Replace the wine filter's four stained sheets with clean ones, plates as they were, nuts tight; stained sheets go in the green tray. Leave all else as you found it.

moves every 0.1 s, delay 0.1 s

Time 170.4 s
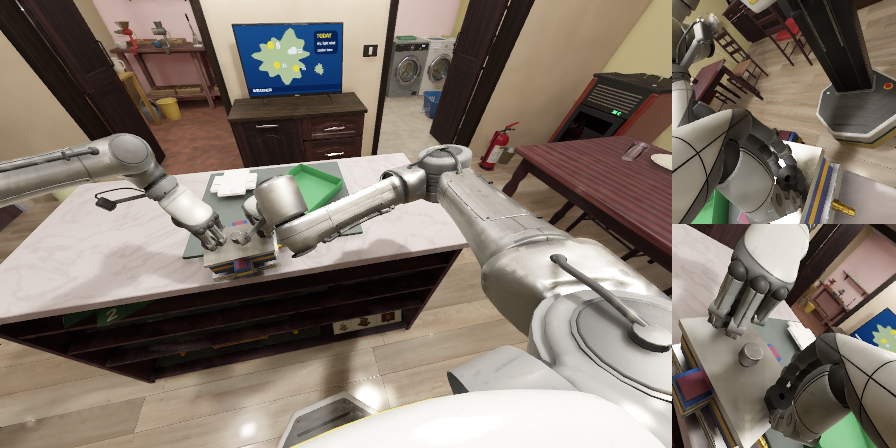C546 R453613353497599516424488564022t516535633i523577636m505570635r489544567e560566352 L419612343495599514406490534024t515472634i529431635m506432634r489456567e361543272 E481546

R498500493501445492500t501530487i500469490r500501497 L499499502504453493500t502471490i493517495m500511496r500499497
R497500489500444492500t503532484i501474492r500501497e493435502 L499499502504452493500t502478493i494514496m499508497r500499497
R496499488500448492500t503529486i502476493m500490494r500501497e477433500 L499500501504456493500t501485496i493513496m500499501r500499497
R497499492501453493500t502527487i505477494m500495496e471456499 L501500498503461493500t500494498i496508497m500495502r500499498e490508479
R498499495501456493500t502523490i502481495m500499501r500501499e473501502 L502500497503463493500t500498500i498504499m500494503e489532479
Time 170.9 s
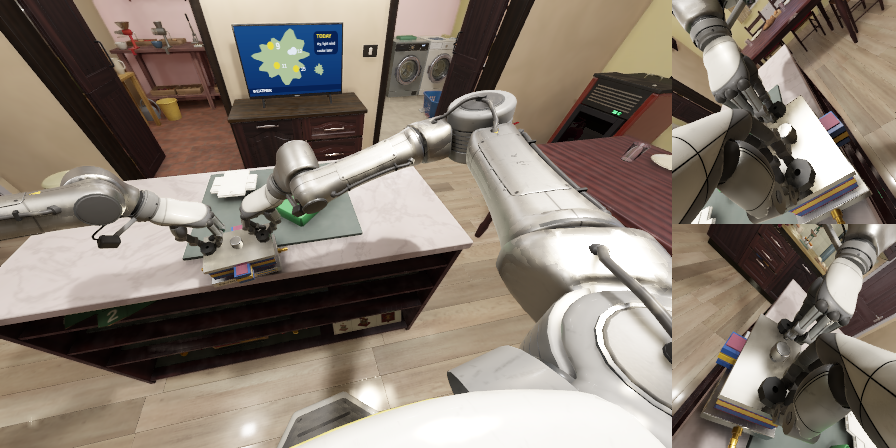C546 R453613353496599516402500479005t517542630i521573634m506555628r489545562e564541353 L419613344494599514410501457014t516466633i527431635m506441631r489455562e354537256 E481546

R499497496501453492500t500512496i500485497m500500503r500501499e470525504 L503498497503460493500t500496500i500503500m500499501r500498499
R502496495501448491500t499505499i500490498m501502502 L504497498503456493500t500494499i500504500m500502500
R504496496501447491500t496479509i501502502m501511506r500500502 L504496498504455493500t500502501i501496501m500495501r500503511
R503498498501448492500t496477508i502504501m501513505r500498508e448510497 L503497499504455494500
R503500499501453492500 L502499500503459494500t499506502
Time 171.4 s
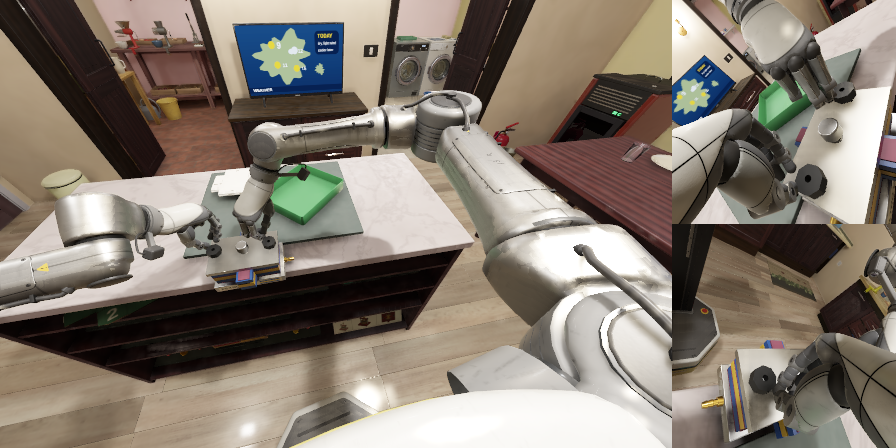C546 R453612352495599516454512412000t519551629i524564634m506559632r489546561e548545354 L419612344496599514463512408010t516463633i525436634m506436634r489455563e351554249 E481546

R502500499501471495500i502504500r500499506 L502499500502475497500
Ri502505501r500499504 Lt499503501
R504499499501499499500r500499503
Ri501506502 L504500499500500500500
Ri501506502
